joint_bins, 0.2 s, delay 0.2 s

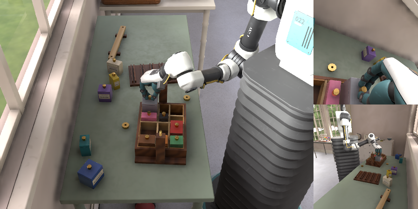R joints -7 10 117 -27 -93 62, 341 -377 129, 0 -6 -100, 42 -91 5, 7, tips 15 34 124, 24 55 125, 7 56 125, -10 42 58, -22 41 53. Torso joints 427. Base. Camera 899 412 1030, -43 -57 -70, -80 60 0

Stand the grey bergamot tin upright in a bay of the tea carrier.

126 128 125 128 132 130 0 128 128 128 128 128 128 128 128 128 128 128 128 128 128 128 128 128 128 128
